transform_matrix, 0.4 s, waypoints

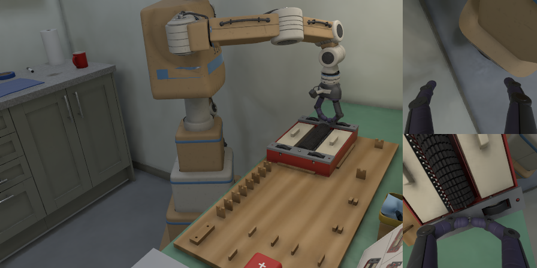R 477 -142 887, 0 0 -100, -53 85 0, 3, tips 0 -10 129, 0 9 130. L 47 333 463, 9 0 -100, -76 -65 -6, 126, tips 0 75 146, 0 -74 147. Base. Camera 194 -1277 1409, -13 89 -43, 99 10 -9
right matrix: -0.846 -0.533 -0.002 0.477 -0.533 0.846 0.001 -0.142 0.001 0.002 -1.000 0.887; gripper: 0.003; thumb: 0.000 -0.010 0.129; index: 0.000 0.009 0.130
left matrix: 0.644 -0.760 0.086 0.047 -0.763 -0.646 -0.002 0.333 0.057 -0.064 -0.996 0.463; gripper: 0.126; thumb: 0.000 0.075 0.146; index: 0.000 -0.074 0.147
base: 0.000 0.000 0.000

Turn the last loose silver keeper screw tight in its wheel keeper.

right matrix: -0.964 -0.265 -0.003 0.477 -0.265 0.964 0.001 -0.143 0.003 0.002 -1.000 0.886; gripper: 0.000; thumb: 0.000 0.002 0.120; index: 0.000 -0.013 0.115
left matrix: 0.644 -0.760 0.085 0.047 -0.763 -0.646 -0.001 0.333 0.056 -0.064 -0.996 0.463
